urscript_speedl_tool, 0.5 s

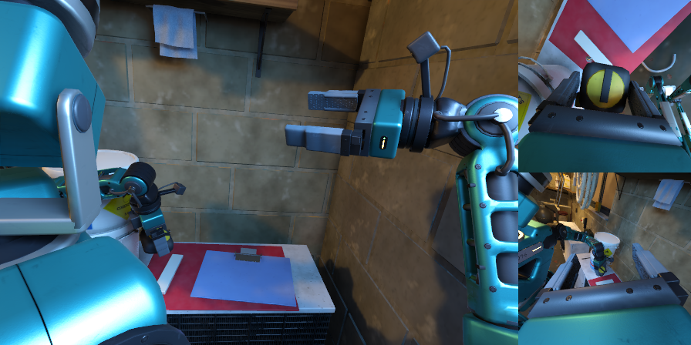R 73 36 386, -89 7 45, 38 -42 82, 94. L -238 422 614, 7 95 31, 55 22 -81, 85. Camera 621, 3 32 95, 100 -9 0

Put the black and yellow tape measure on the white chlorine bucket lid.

speedl(in_tool([0.000, 0.000, 0.000, 0.00, 0.00, 0.00]), a=5) # right
rq_move(0) # right
speedl(in_tool([-0.002, -0.071, -0.224, -0.19, 0.02, -0.53]), a=5) # left
rq_move(71) # left
